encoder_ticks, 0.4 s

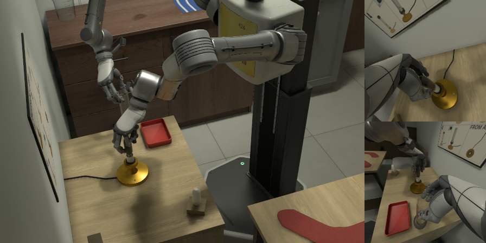R joints 118 58 -146 107 -148 -26 -78, 522 -189 188, -32 34 -88, 73 68 0, 34, tips 14 25 134, 25 75 135, 6 75 135, -11 46 61. L joints 109 32 -123 119 55 -65 142, 609 37 154, 0 0 -100, -94 -34 0, 38, tips 14 -24 134, 25 -77 135, 7 -78 135, -11 -44 66. Torso joints 733. Base. Camera 984 1162 1228, -36 -68 -64, -86 50 -5
3389,2710,386,3262,366,1758,1158,34,14,25,134,25,75,135,6,75,135,-11,46,61,3285,2411,644,3397,2672,1308,3664,38,14,-24,134,25,-77,135,7,-78,135,-11,-44,66,733,0,0,2048

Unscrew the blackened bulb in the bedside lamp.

3389,2709,386,3262,366,1758,1159,20,18,47,128,25,64,133,6,64,131,-11,45,61,3270,2479,600,3411,2477,1461,3498,38,14,-23,134,25,-77,135,7,-78,135,-11,-43,71,733,0,0,2048
